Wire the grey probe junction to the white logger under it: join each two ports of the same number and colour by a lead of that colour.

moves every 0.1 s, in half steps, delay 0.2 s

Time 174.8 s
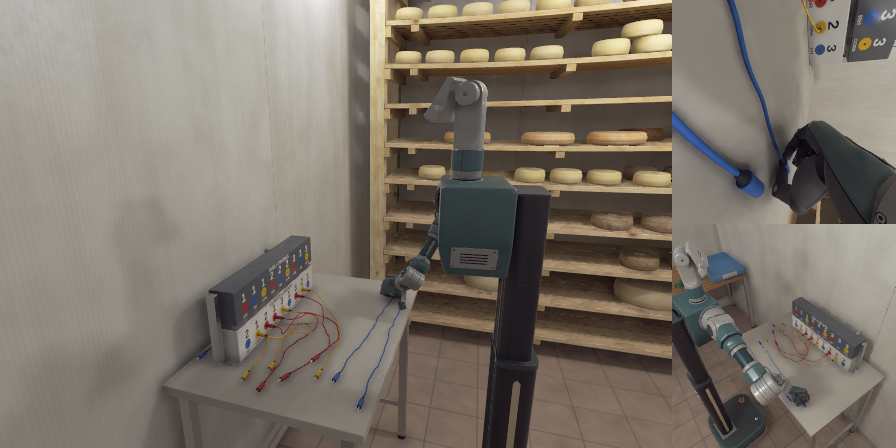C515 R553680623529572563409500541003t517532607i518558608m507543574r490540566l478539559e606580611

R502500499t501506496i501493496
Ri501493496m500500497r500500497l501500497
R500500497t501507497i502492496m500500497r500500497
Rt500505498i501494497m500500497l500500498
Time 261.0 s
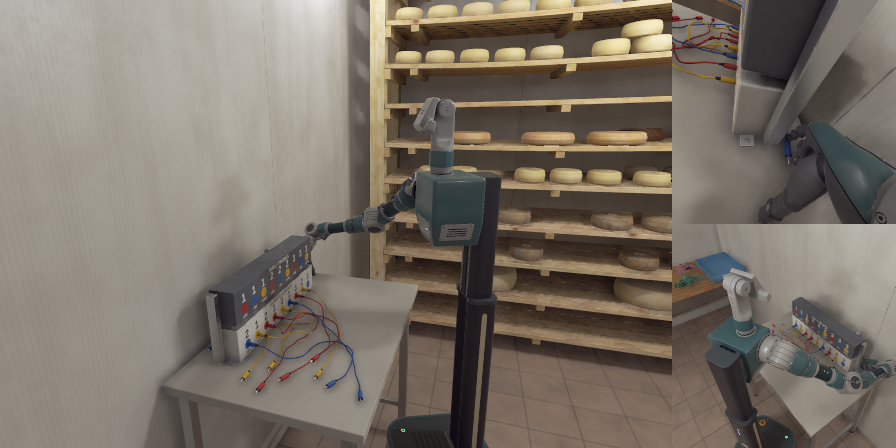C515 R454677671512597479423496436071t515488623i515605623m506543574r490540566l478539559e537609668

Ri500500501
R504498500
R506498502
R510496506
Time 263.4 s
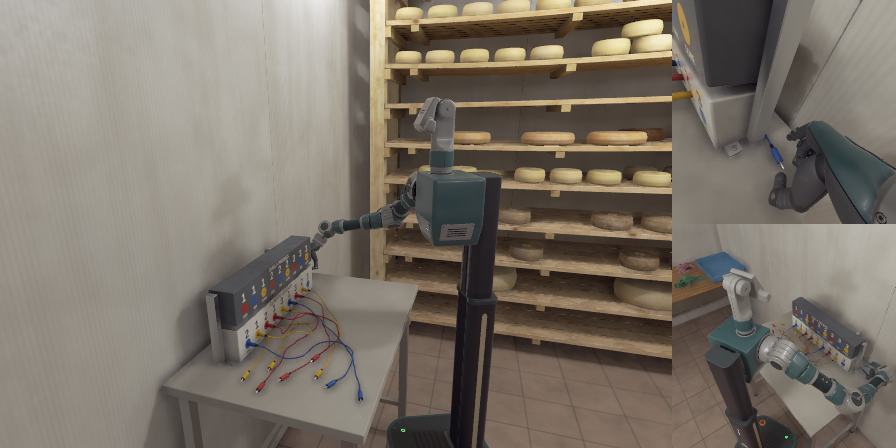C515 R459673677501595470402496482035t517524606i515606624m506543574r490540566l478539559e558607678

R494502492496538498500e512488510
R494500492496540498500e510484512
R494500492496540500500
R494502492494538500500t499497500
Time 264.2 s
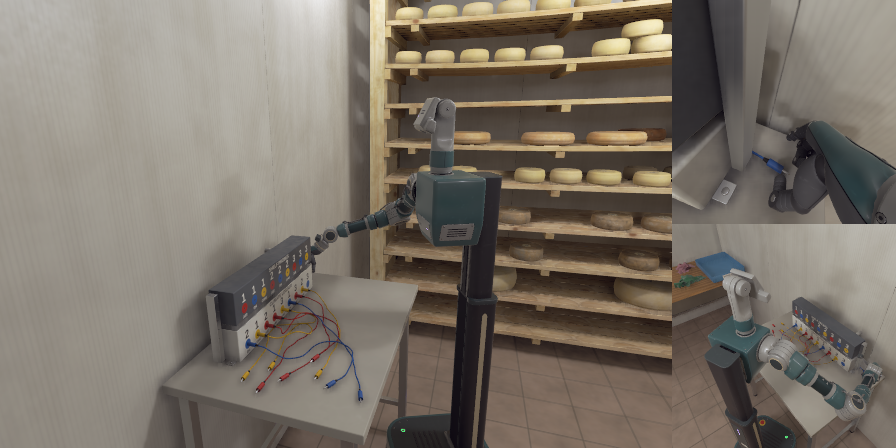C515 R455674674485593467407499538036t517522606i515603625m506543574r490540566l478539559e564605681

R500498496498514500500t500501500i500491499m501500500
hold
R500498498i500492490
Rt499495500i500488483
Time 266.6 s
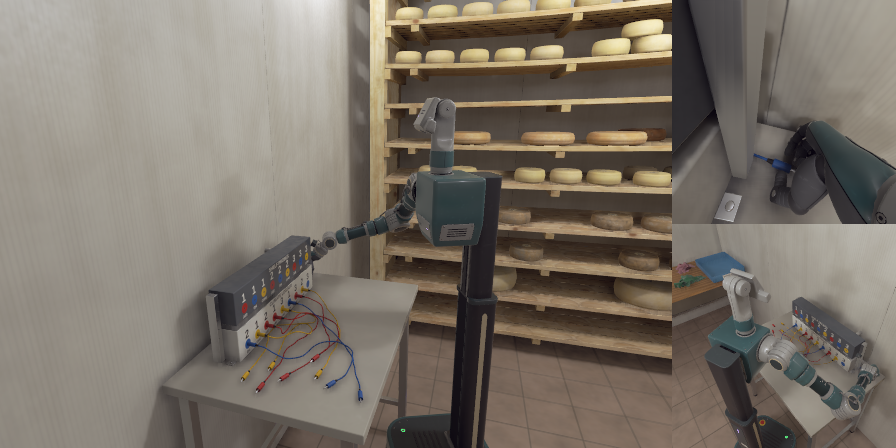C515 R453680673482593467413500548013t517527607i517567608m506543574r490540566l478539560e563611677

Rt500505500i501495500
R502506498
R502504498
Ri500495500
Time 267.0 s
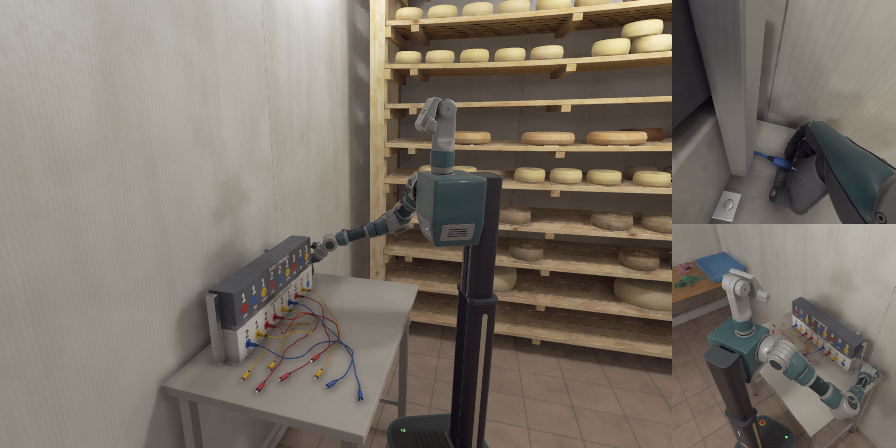C515 R453682673482593467412500548012t518527606i517566608m506543574r490540566l478539560e562612676

R504502496
R504500496t499502500i500495500
Rt499503500i500495500
hold
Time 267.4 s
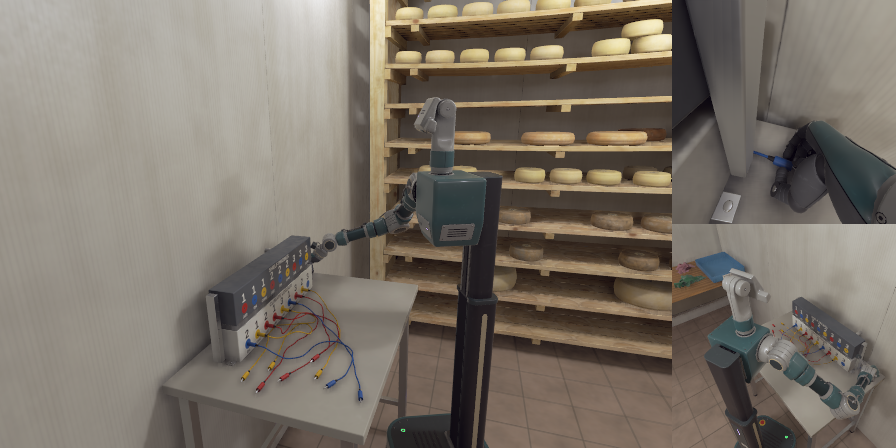C515 R452682673482593467412500548005t518532606i518561608m506543574r490540566l478539560e562612676

R504500498500498500500t500500499i500499499
Rt501503498i501497497m500500498r500500498l501500498
Rt500506497i501494496m500500497r500500497
Rm500500497l501500497
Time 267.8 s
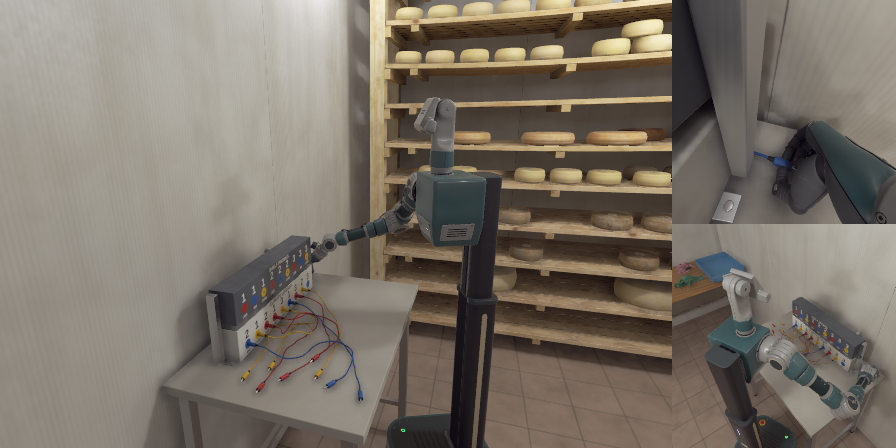C515 R453682673482593467412500548002t518533606i518557608m506543574r490540566l478539560e562612676

R502500498t500504499i501495499m500500497r500500497
R502500498t500501500i501497500m500500497r500500497l501500497
Rt500502499m500500497r500500497
Rt500503499i501496498m500500497r500500497l500500498
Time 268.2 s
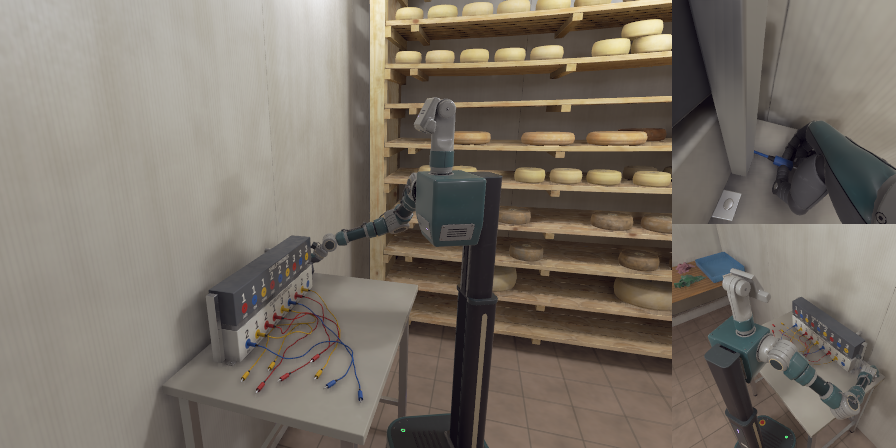C515 R453682673482593467412500548001t518534605i519557607m506543571r490540563l479539557e562612676

Rt500504498i500495497m500500497r500500497l500500498
Rt500505498i500494497m500500497l500500498
Rm500500497r500501498l500501498
Rt500506497i501493497
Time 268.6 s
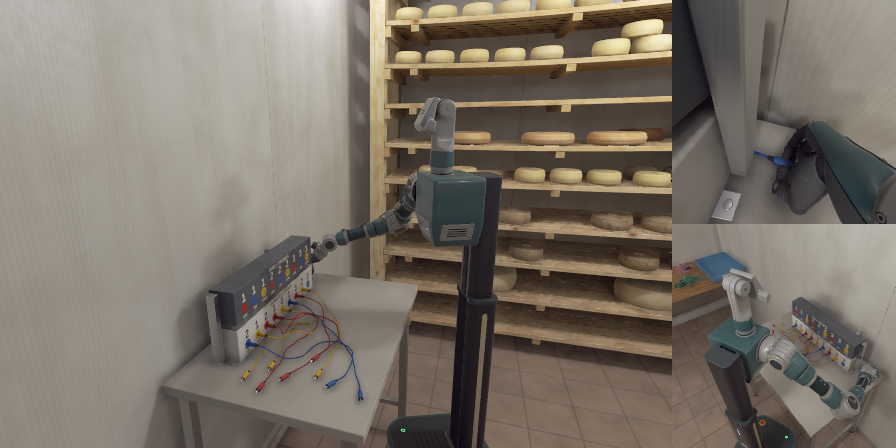C515 R453682673482593467412500548001t518534606i519557608m506544568r491540560l479539554e562612676

Rm500501498l500501499
R502496496r499501499l500501499
R502486496m500501499e498486498
R502468498t500505498i501494497r499501499l500501499e498468498
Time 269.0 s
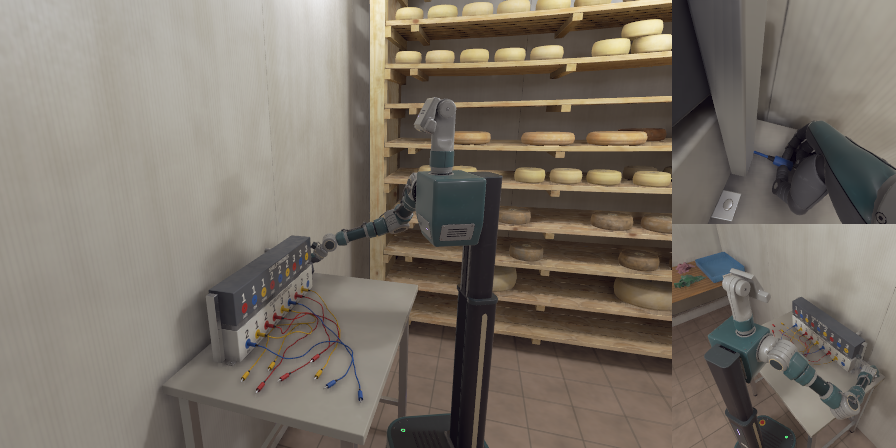C515 R453682673482593467412500548001t518534606i519557607m507544564r491541557l479540552e562612676

R502450498t500502499i501496498r500502499e498454500
R504442498i501497498r500502500e500450504
R504446498m500500501r500501501l500500501e500452502
R502448498t500502499e498454502
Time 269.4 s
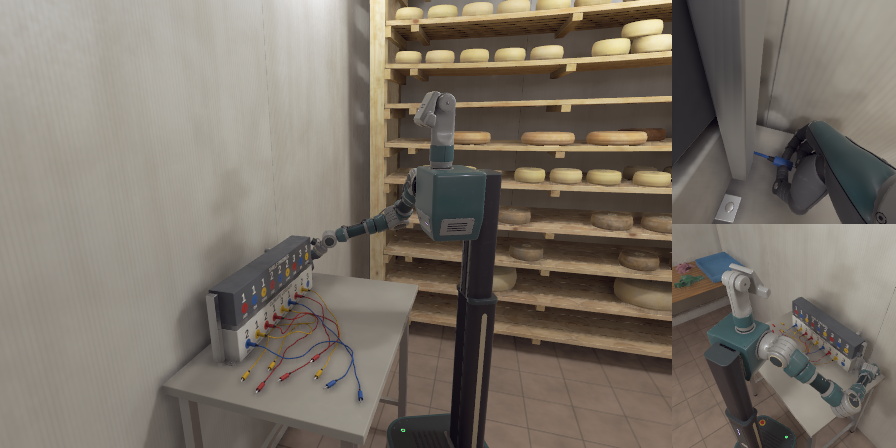C515 R453677673482593467412500548002t518534606i518557608m507545563r490542556l478541551e562606676

R502456496m500500502e498458500
R502456496e498458500
R502458496e496458498
R502462498e496458496
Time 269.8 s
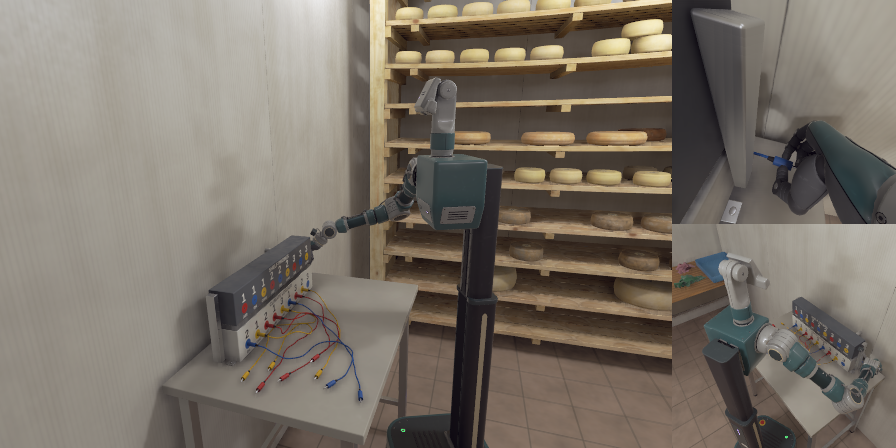C515 R453666673482593467412500548002t518534606i519557608m506545564r490543557l478542552e563597677

R502474498e494468494
Re496486496
hold
hold
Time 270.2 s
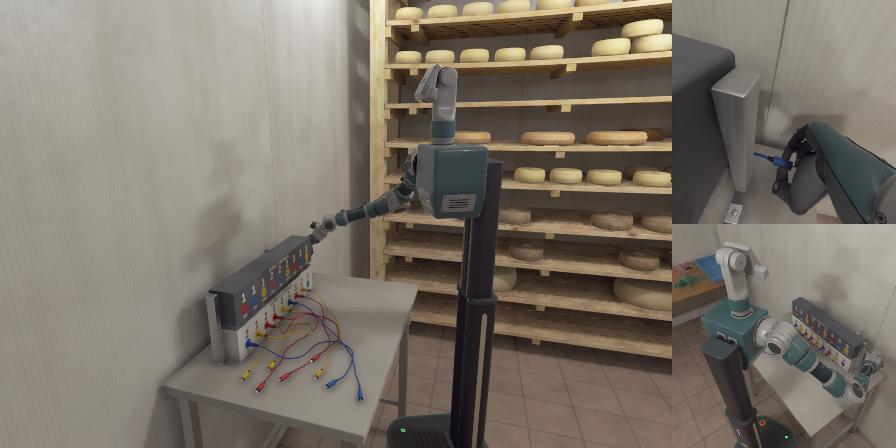C515 R453659673482593467412500548002t518534606i519557608m506545565r490543557l478542552e562588676

hold
hold
R508486502
R514472508
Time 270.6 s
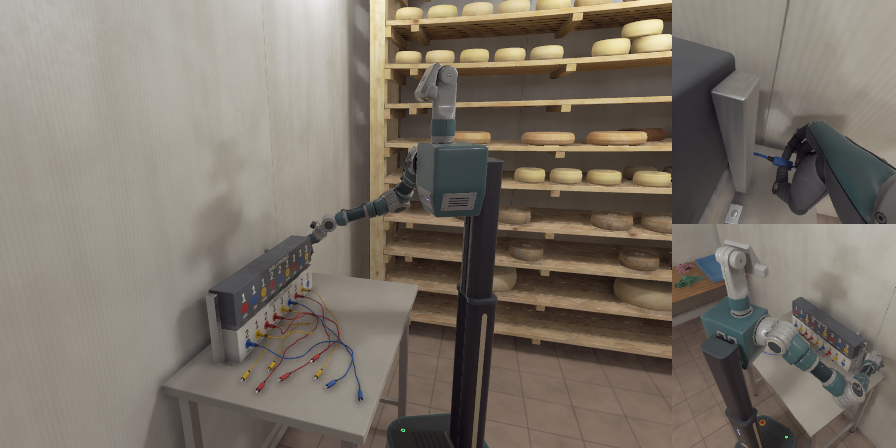C515 R453659673482593467412500548002t518534606i519557608m506545565r490543557l478542552e562588676

R524452516
R530436523
R534422525502498500500
R532418523504496500500
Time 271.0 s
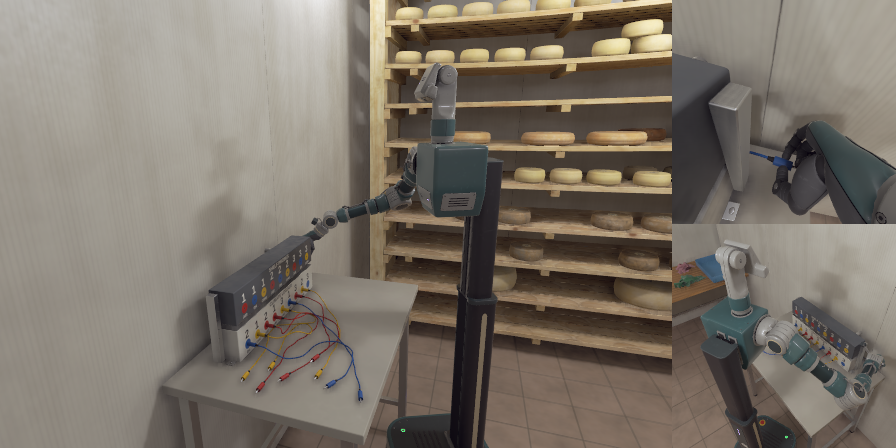C515 R455654675482593467412500548002t518534606i519557608m506545565r490543557l478542552e565585679

R526418514512490502500
R518420506518484504500t500503498i500496498m500500499
R512420498524478504500i500497499r500500499
R508420494526476506500t500502498
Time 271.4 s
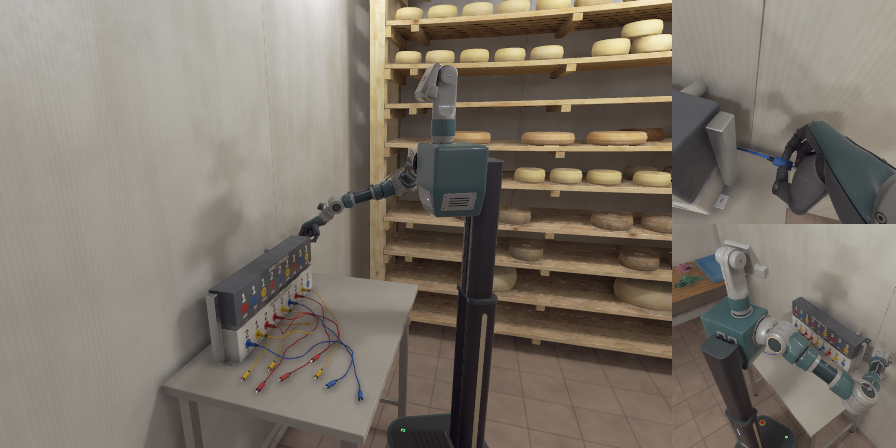C515 R461638681482594470411497545002t518534606i519557608m506545565r490543557l478542552e572570688

R506420490528474507500r500499500
R506420490530474507500m500500501
R506420492530474507500r500500501
R508420496530474507500
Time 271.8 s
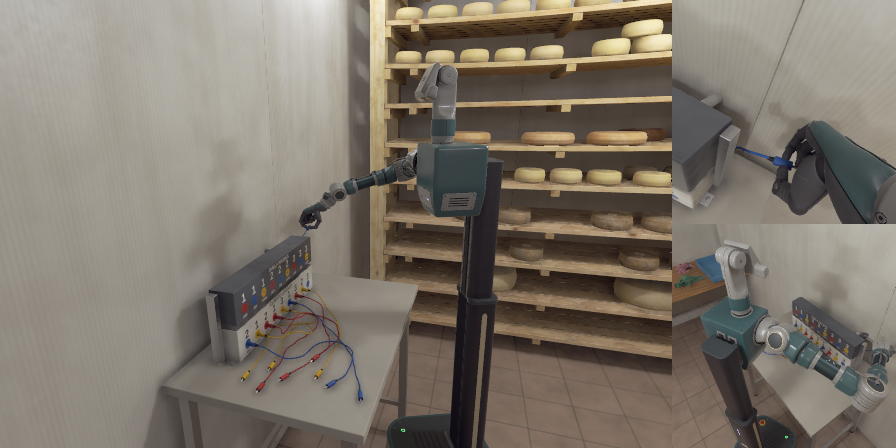C515 R463621682481597485405486529002t518534606i518557608m507545564r490543557l478542552e574556692

R508420496528474507500
R508420494528474507500e518498500
R508422494530474507500e514496500
R508422494530474507500e512498500
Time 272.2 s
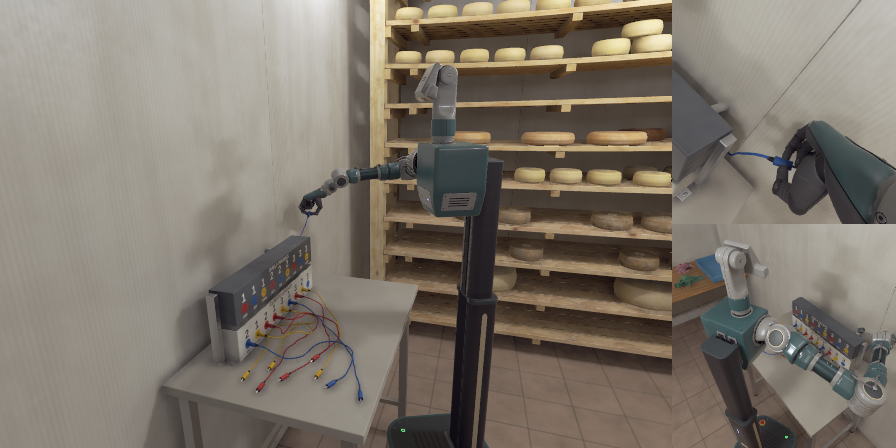C515 R463604683478597503403478506002t518534606i518558608m507545565r490542558l478541552e579556692

R508420496530476509500e512498500
R508420496528476509500e508498500
R508420494530474507500e502498500
R508422494530474507500
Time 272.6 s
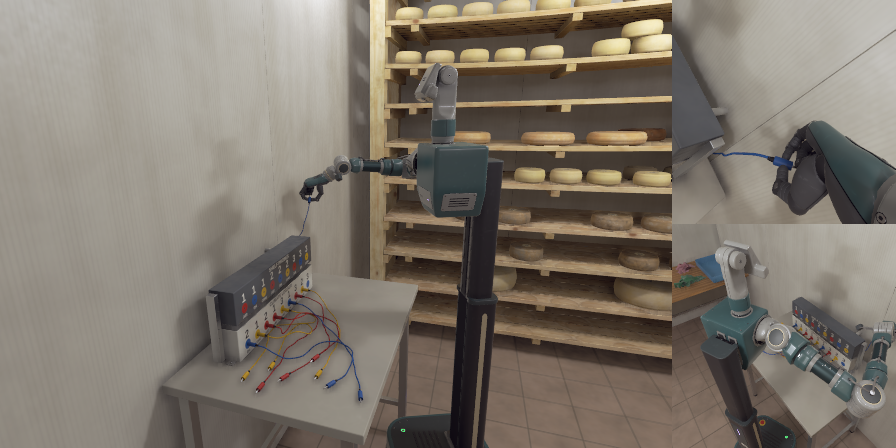C515 R464588683471594519405474483002t518534606i518558608m507545565r490542558l478541552e582556692

R508422494530474507500
R508420496528476507500
R508420494530476507500
R508420494530474507500
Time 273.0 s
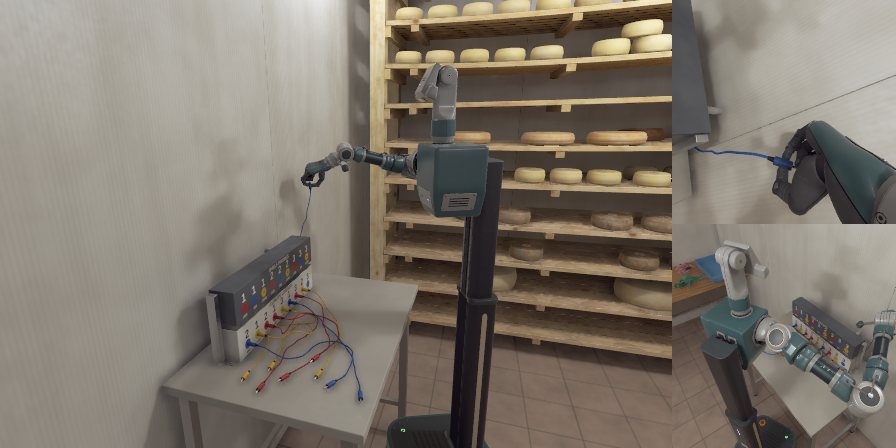C515 R465571683462587532411475461002t518534606i518558608m507545565r490542558l478541552e582556692

R508420494530474509500
R508422496530474509500
R510422496530476507500
R510422496530476507500e488478504
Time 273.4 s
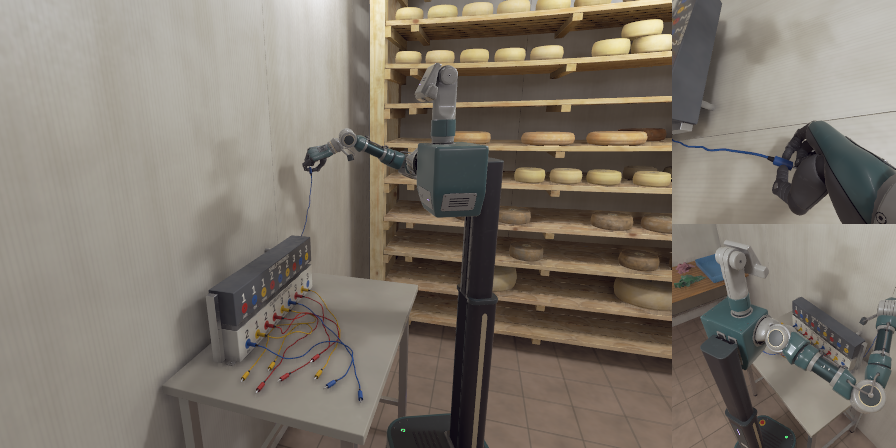C515 R466554683451577541422481441002t518534606i518558608m507545565r490542558l478541552e580554692

R512422494528476507500
R518428492526476506500
R536436487522482506500
R556448481516488504500
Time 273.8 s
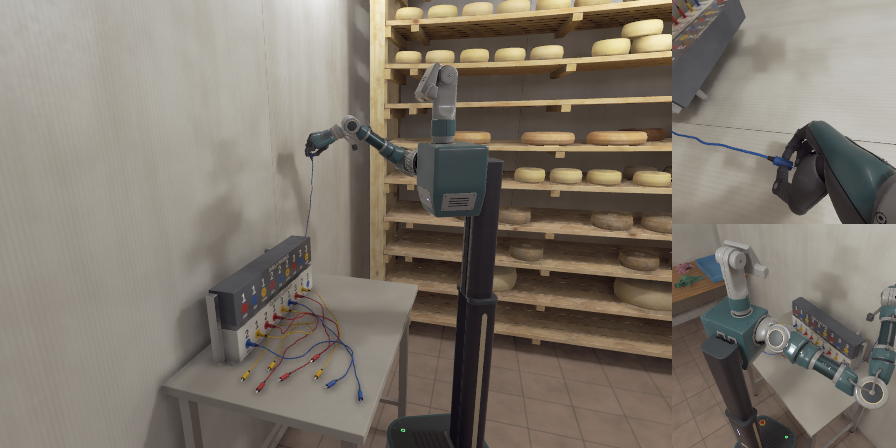C515 R467538683439564546434492425002t518534606i518558608m507545565r490542558l478541552e577550693

R581460471
R597470468502498500500t501502500i501496498
R599476466t501502499i501495497m500500499r500500499e520530492
R591478468t500503499i501494497e518524494
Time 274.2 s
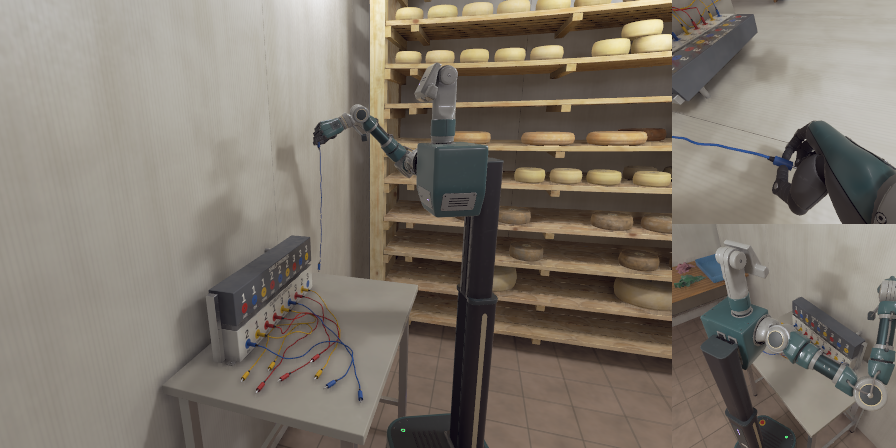C515 R477526679432557547442499418002t518534606i518558608m507545565r490542558l478541552e577552693

R570484475t500505498i501494497m500500498l501500499e514518496
R546490483t500506497r500501499
R522494490i501493496
Rt500504498i501495498
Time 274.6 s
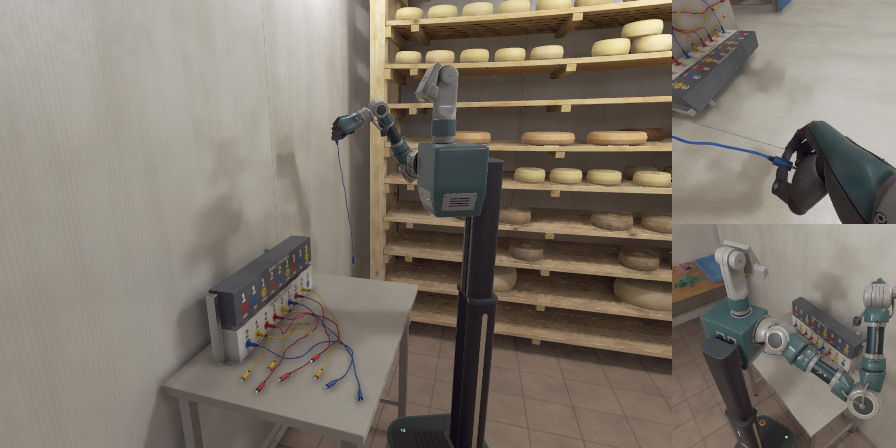C515 R496522673432556547443499418002t518534606i519557608m507545564r490542557l478541552e581558691

Rt500502499i500497498
Rm500500501l500500501
Rr500499501
Rm500500502
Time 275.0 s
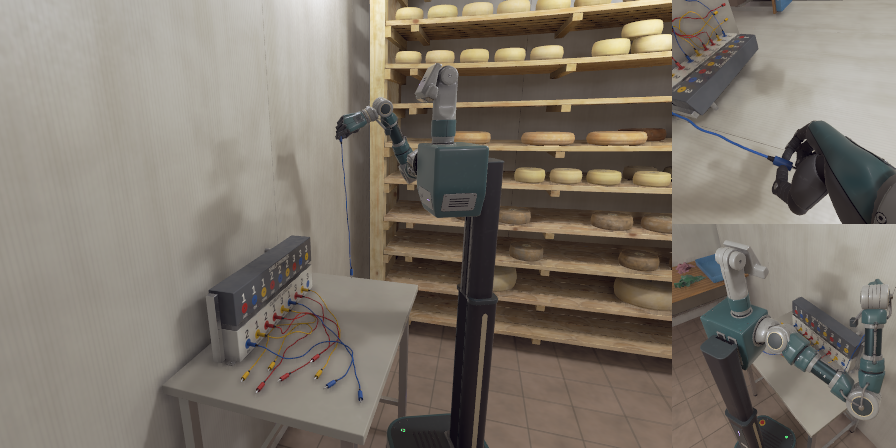C515 R498521673432557547443499418002t518534606i518557608m507545563r490543556l479541551e581558691

hold
R500500496
hold
hold
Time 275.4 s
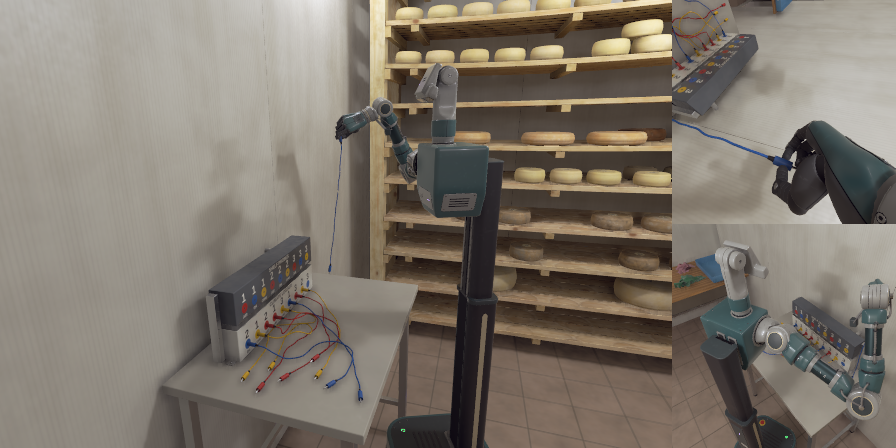C515 R498521673433557547443499418002t518534606i518557608m507545565r490542557l478541552e581558691

hold
B500501500
B500508499
B500521497
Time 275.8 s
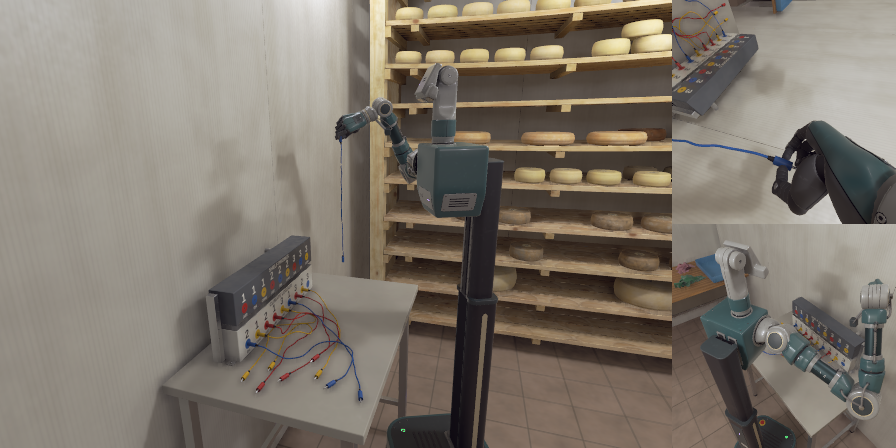C515 R498521672433557547443499418002t518534606i518557608m507545565r490542557l478541552e581558691

R502496490502500500500 B500535495
B501548493
B501557492
B501563491
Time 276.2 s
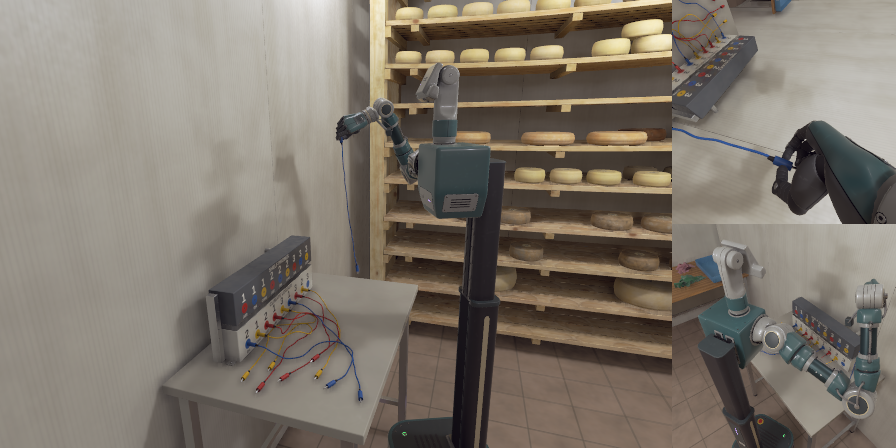C515 R499522667433557547442499419002t518534606i518557608m507545565r490542557l478541552e582557684

B500565491
B501563490
B501559491
B501552492
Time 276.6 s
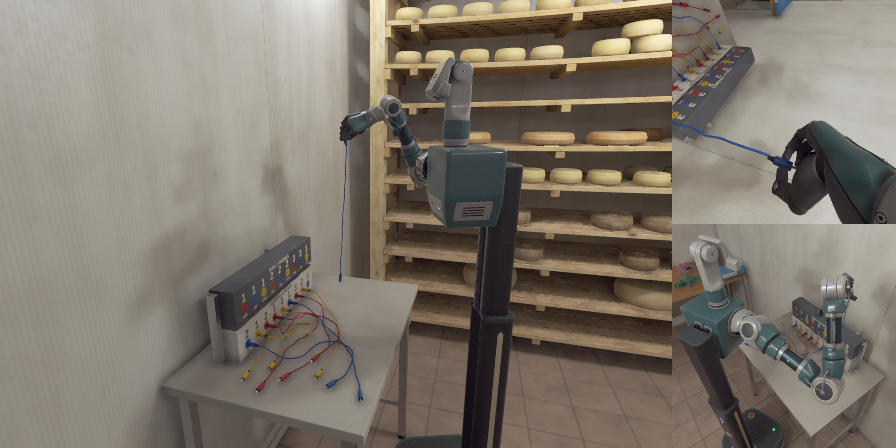C515 R504521642434557549440500420002t518534606i518557608m507545565r490542557l478541552e586557659

B500542494
B500529496
B500516498
hold
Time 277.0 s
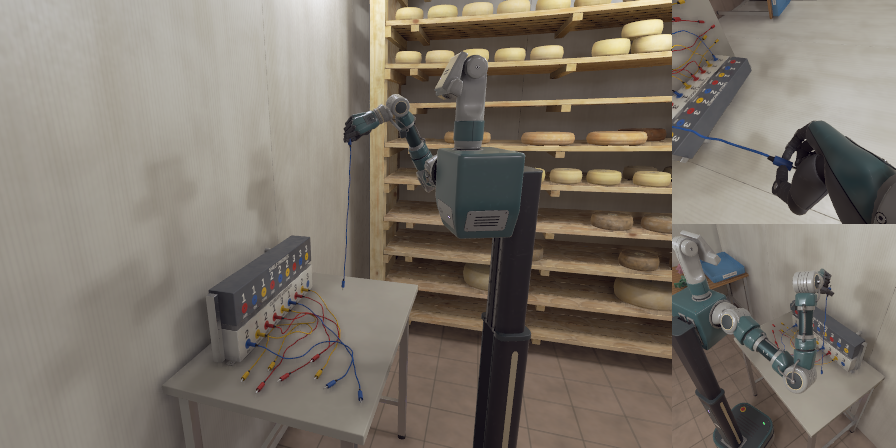C515 R507521622435557551438500421002t518534606i518557608m507545565r490542557l478541552e591558637

hold
hold
hold
R501496488
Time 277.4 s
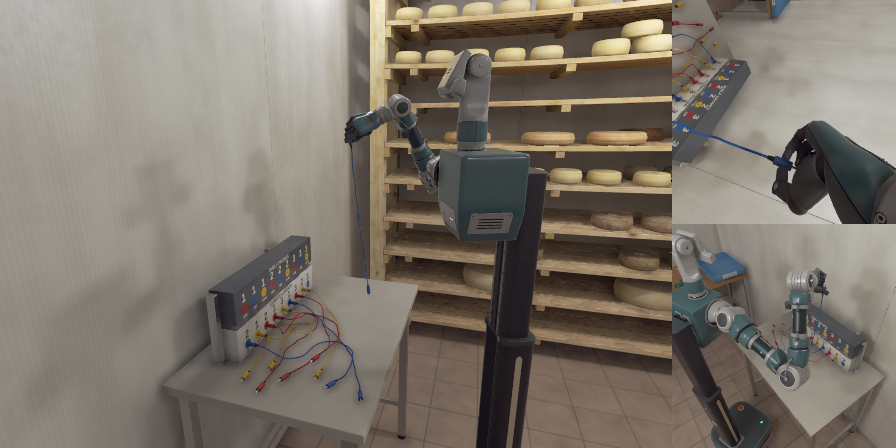C515 R508521619436557551438500422002t518534606i518557608m507545565r490542557l478541552e591558633

hold
hold
hold
hold
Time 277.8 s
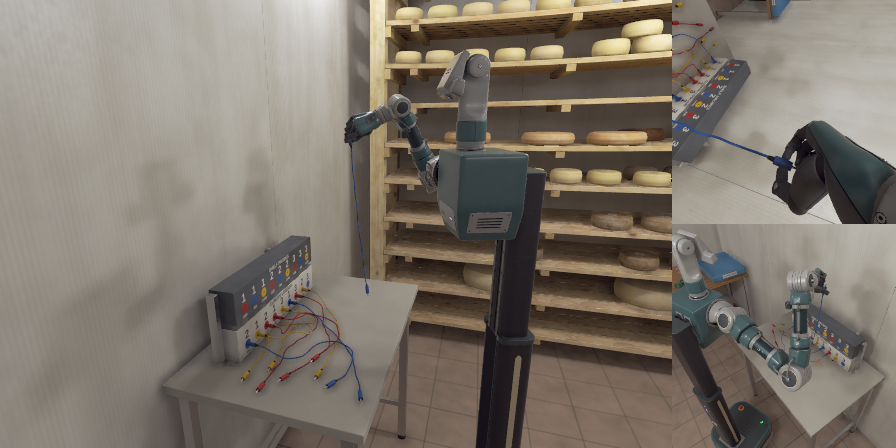C515 R508521619436557551438500422002t518534606i518557608m507545565r490542557l478541552e591557633

hold
hold
E491500
E468499
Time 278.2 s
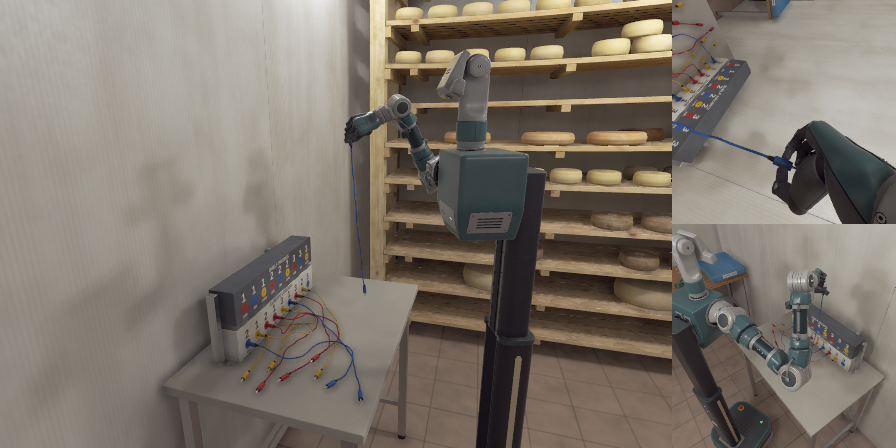C515 R508521619436557551438500422002t518534606i518557608m507545565r490542557l478541552e591558633

E438498
E416497
E413497
E433497
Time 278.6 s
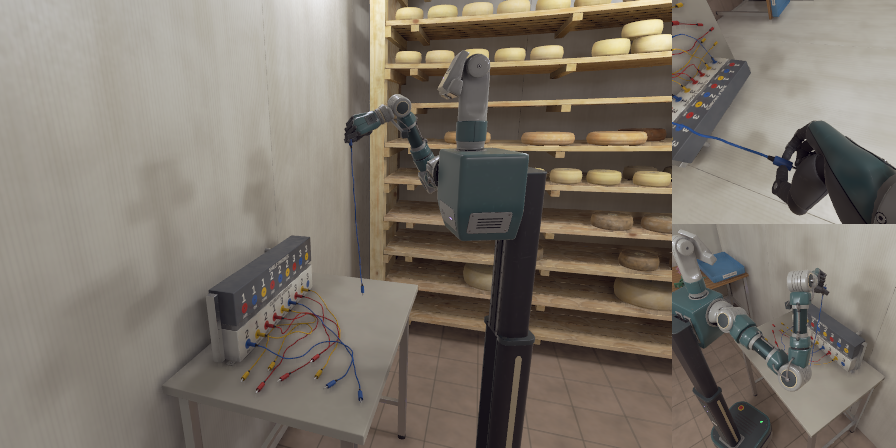C515 R508521619436557551438500422002t518534606i518557608m507545565r490542557l478541552e591558633

hold
hold
hold
hold
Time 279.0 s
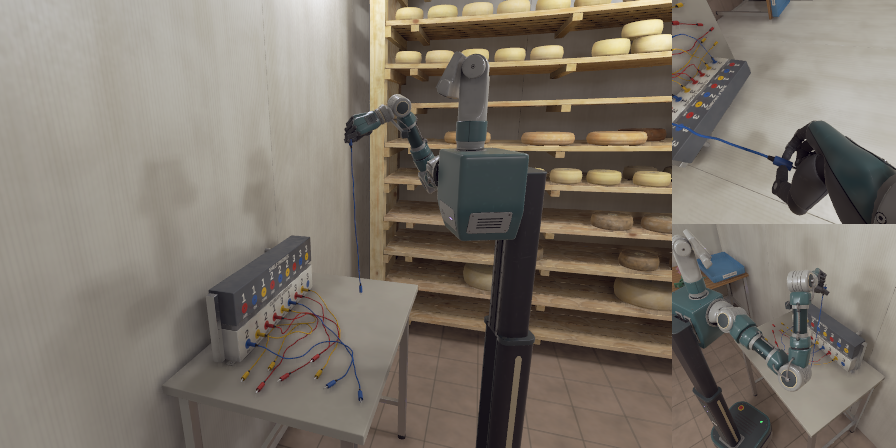C515 R508521619436557551438500422002t518534606i518557608m507545565r490542557l478541552e591558633

hold
hold
hold
hold
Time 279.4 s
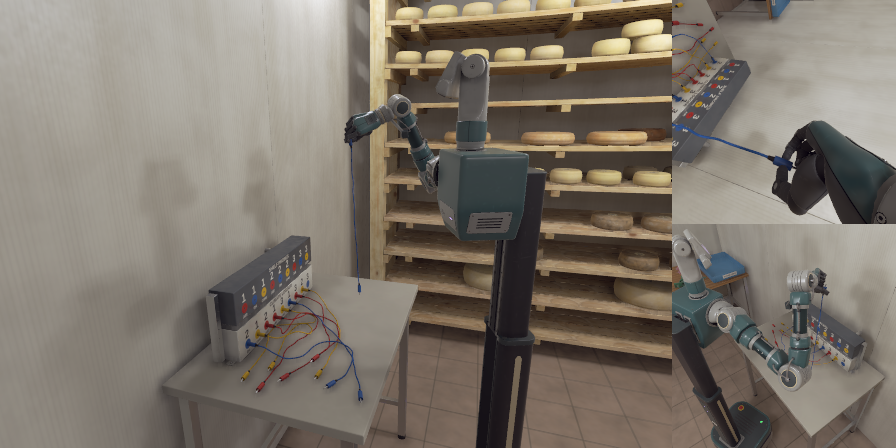C515 R508521619436557551438500422002t518534606i518557608m507545565r490542557l478541552e591558633

hold
hold
hold
hold
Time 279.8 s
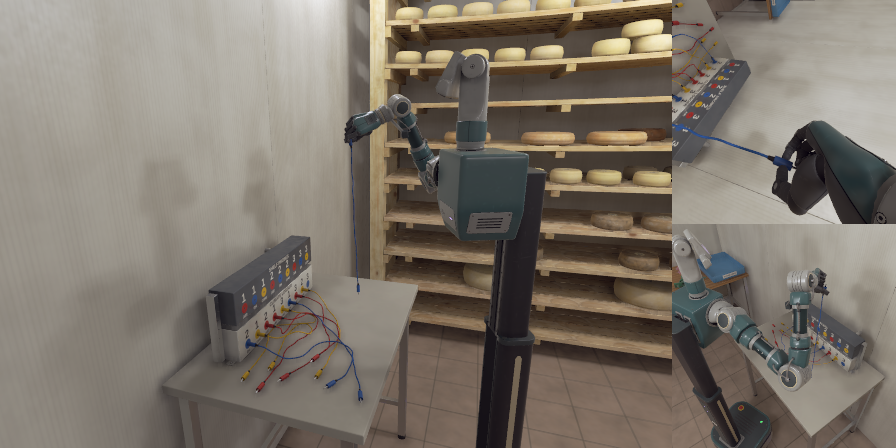C515 R508521619436557551438500422002t518534606i518557608m507545565r490542557l478541552e591558633

Ri501497499
hold
R502498499
R499500503
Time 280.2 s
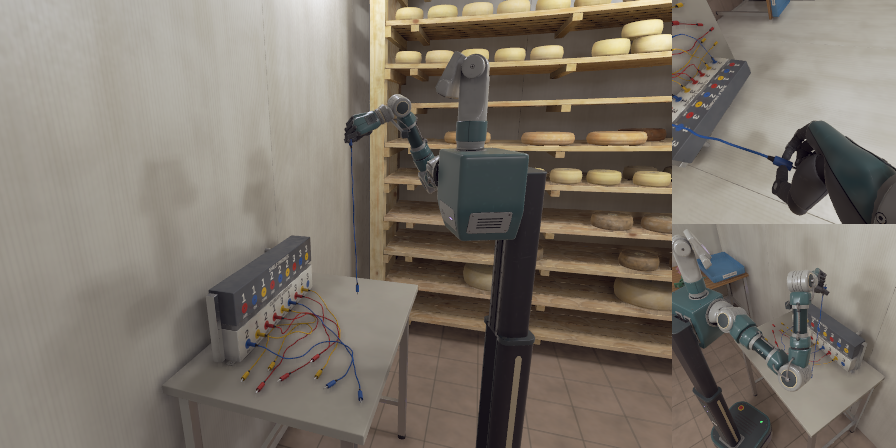C515 R508521619436557551438500422002t518534606i518557608m507545565r490542557l478541552e591558633

R497500511501502502500
R494502519
R492502524503502501500
R491502527504504503500
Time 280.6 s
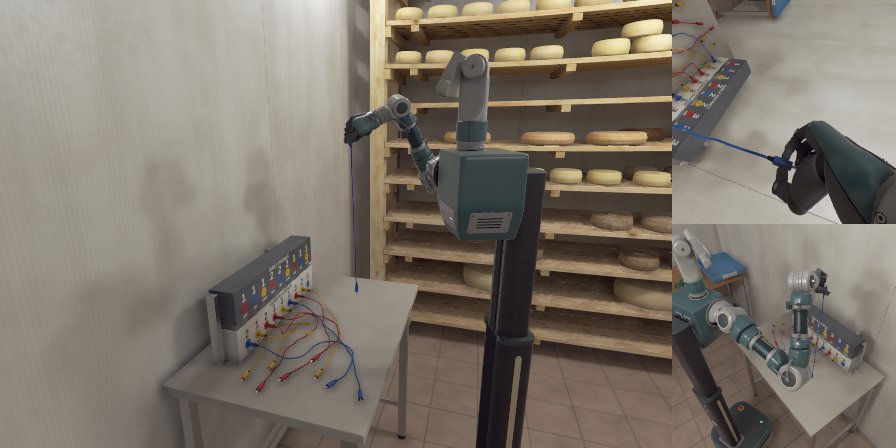C515 R507521620436557551437500422002t518534606i519557608m507545565r490542557l478541552e591558633

R490500530
R490502530502504504500
R490502530502504504500
R490502530504504503500
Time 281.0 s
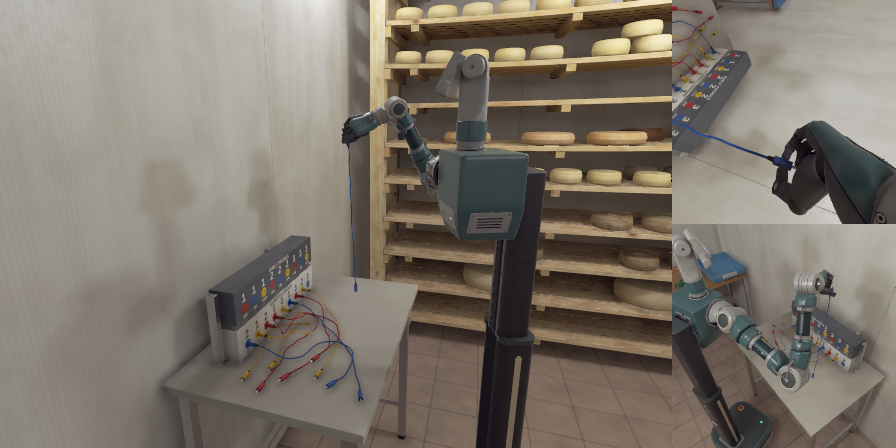C515 R505522627436555554436500423002t518534606i519557608m507545565r490542557l478541552e592559632

R490500530504504503500
R490502530
R490502530501504502500
R490502530502504504500
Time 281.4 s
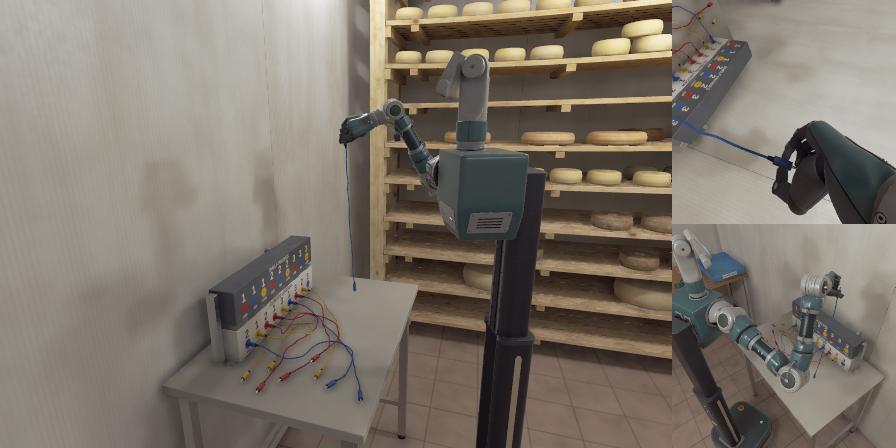C515 R503523634437553556434500425002t518534606i519557608m507545565r490542557l478541552e592560632

R491502527504504503500
R494502528503504501500
R505510522e512506496
R523522511497502499500
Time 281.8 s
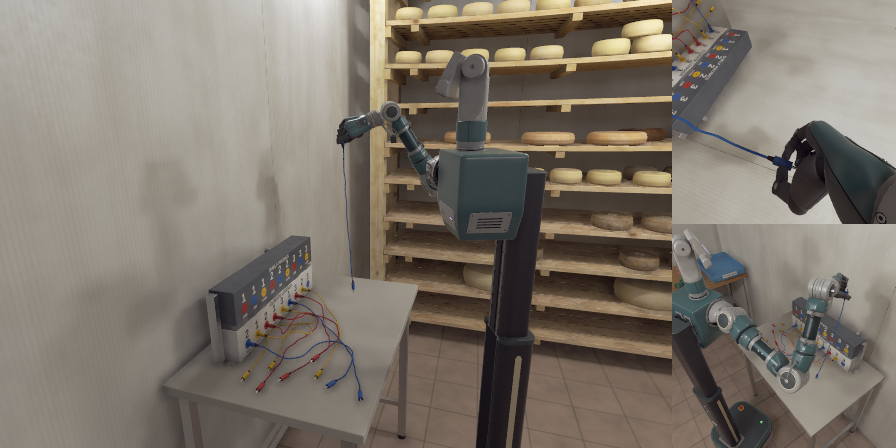C515 R501524641437551559432500427002t518534606i519557608m507545565r490542557l478541552e592561632

R547536499495502496500
R571550489491502491500
R582560481489500488500
R586562479489500488500t500503498i500496498e546558463
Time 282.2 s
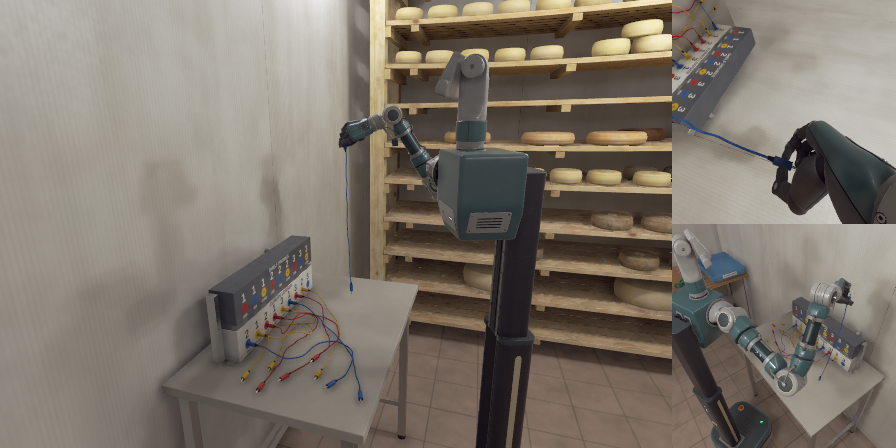C515 R505528644439553559430500428002t518534606i519557608m507545565r490542557l478541552e596565630

R584566480489500488500t500504498i500495498m500500499e549556459
R580570481489500488500t500505497r499501499l500500499e548556453
R576574481486500487500i501494497m500500498
R572578483486500487500t500506497
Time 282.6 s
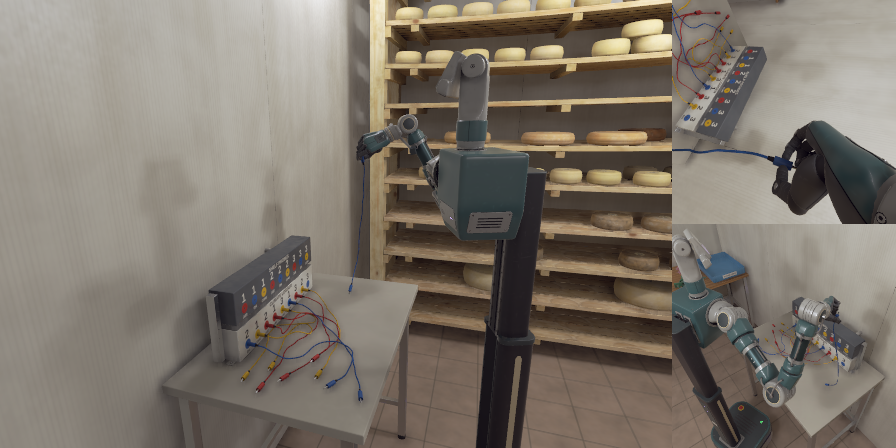C515 R522542640444562555430500428002t518534606i518557608m507545565r490542557l478541552e605577623

R571580484489500488500t501506497i502493496r500500499
R566582484489500488500t501508497i502492496e558540434
R566582484488500486500e575522430
R569582485488500486500t500506497i500493497e571518428
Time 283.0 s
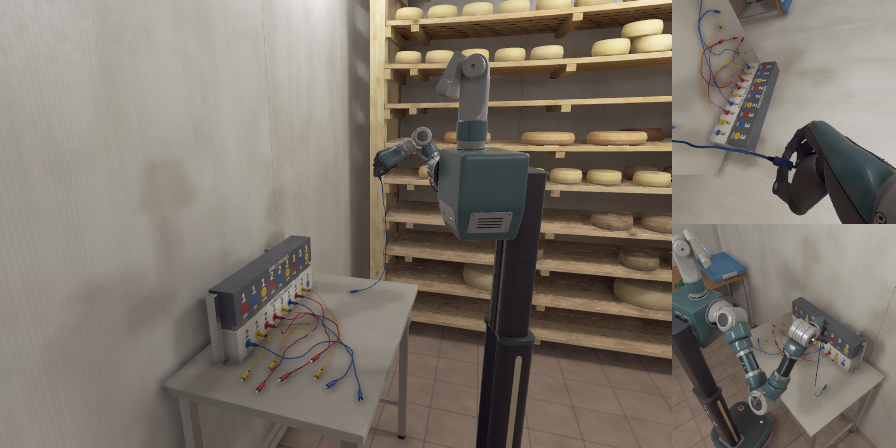C515 R538558637449571549430500428001t518534606i519557608m507545563r489543556l478541551e614589611

R564580481489500488500t500504498i499495498e573510422
R554582475491498491500t500503499i500496499e561512417
R545586466492498493500m500500501r500500501l501500501
R531588455495496496500i501496498
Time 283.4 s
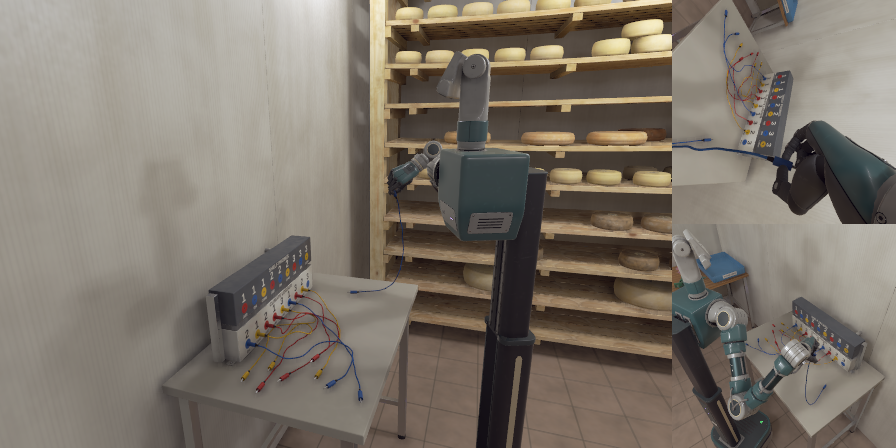C515 R553576633456579543430500428001t518534606i518557608m507545563r490543556l478541551e629594595

R518590448499496498500m500500502
R514590444500494500500t501505497i501495497m500500501
R507588443500494500500i501494497
R492586446500494500500t501506497m500500499r500500499
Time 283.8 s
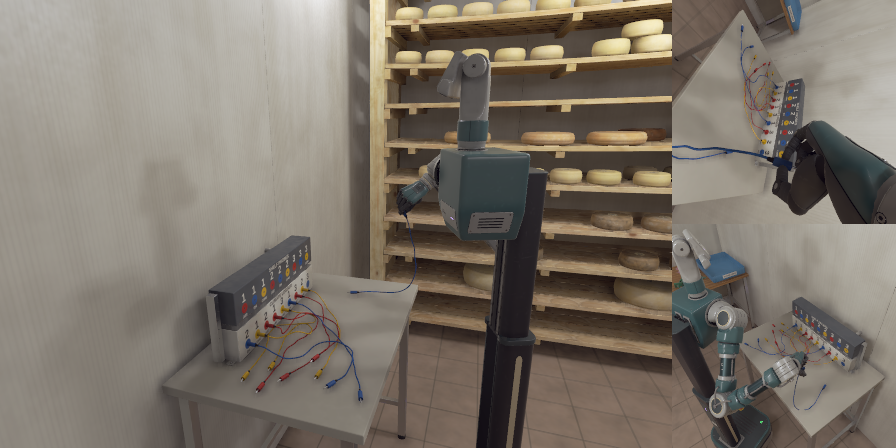C515 R560592626457581539432500427002t518534607i519557609m507545564r490543557l478541552e635600575

R485570458t500507497i501493496l500500499
R488536477i501492496m500500498
Rt501508496
Rt501506497i501494497
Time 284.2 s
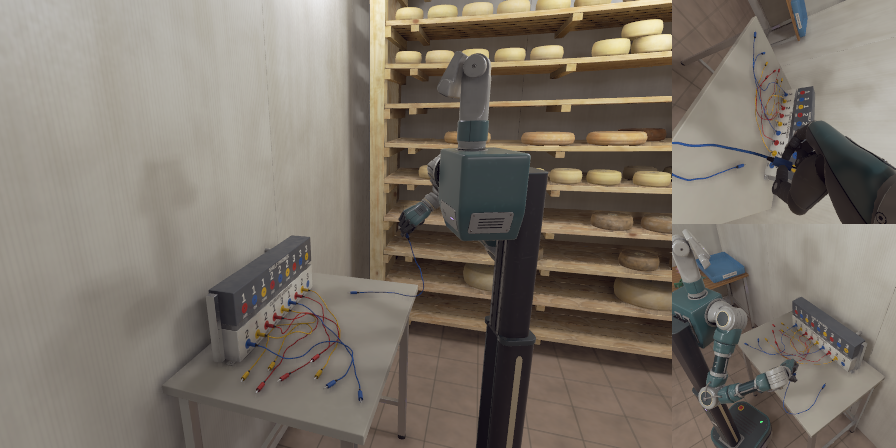C515 R561611614456581538435500424002t518534606i519557608m507545564r490543557l478541552e633606555

Rt501503498i501497498
Rm500500501l500500501
Ri501496498m500500502r500500501
R496500500t500503499
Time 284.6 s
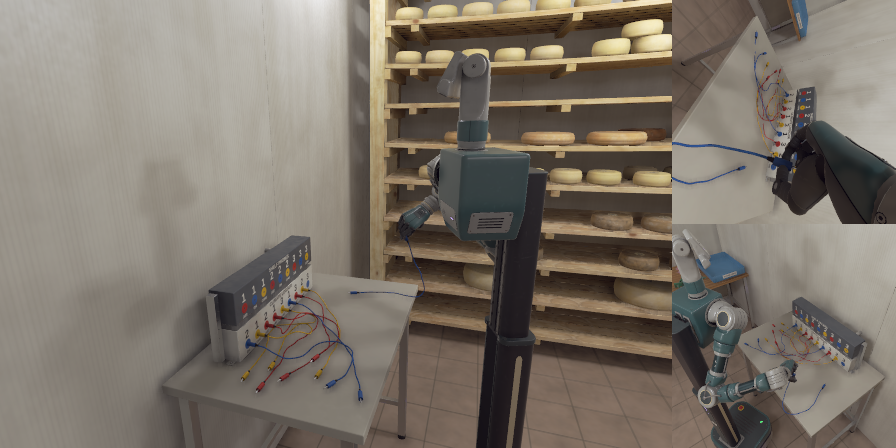C515 R560613613456581538435500424002t518534606i518557608m507545563r490543556l478541551e633606554

R496500500
hold
hold
R472532481500496500500e512492494
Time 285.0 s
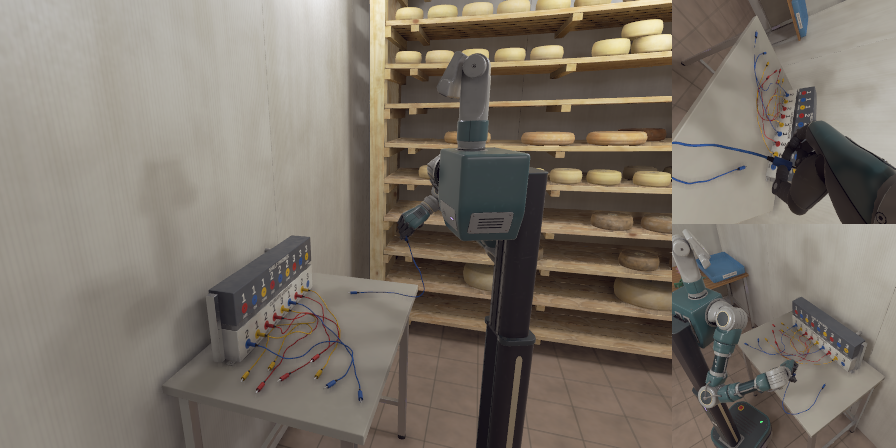C515 R560613613456581538435500424002t518534606i519557608m507545564r490543557l478541552e633606555

R448564464500494500500e526480489
R437580456500494500500t500504498l501500501e531474495
R435580457500496500500t500505498i500495497l501500500e524480508
R435580461500496500500t501506497i501494496m500500499r500500499e499502507
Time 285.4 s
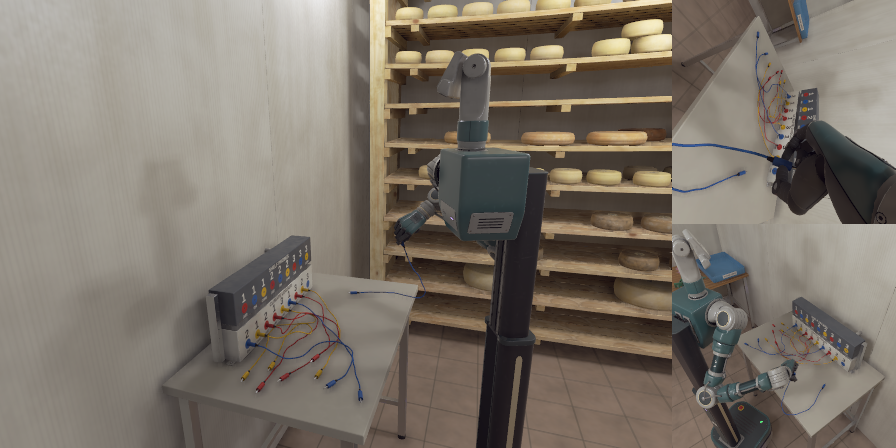C515 R555620610455582536437500423002t518534606i519557608m507545564r490543557l478541552e635604553

R436580467501494502500i501493496l500500499e484512513
R435580482501494502500t501507496e490506541
R436582499500494500500t501508496i502492496m500500499e493494575
R441586517500494500500r500501499e487490598
